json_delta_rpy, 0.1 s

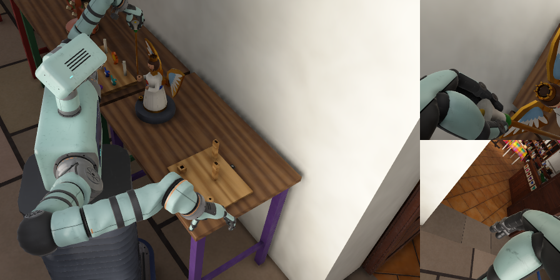R 373 -422 490, 0 0 -100, 100 0 0, 81, tips 13 -10 103, 18 89 104, 3 90 105. L 214 591 443, -1 15 -99, -97 -25 -3, 11, tips 13 -26 104, 20 -48 105, 5 -50 105. Base. Camera 221 -992 1433, 15 67 -73, 99 -15 6

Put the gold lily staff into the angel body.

{"left": {"position": {"x": 0.2, "y": 1.7, "z": -0.9}, "rotation": {"roll": -0.5, "pitch": -0.5, "yaw": 0.0}, "grip": 0.00}}
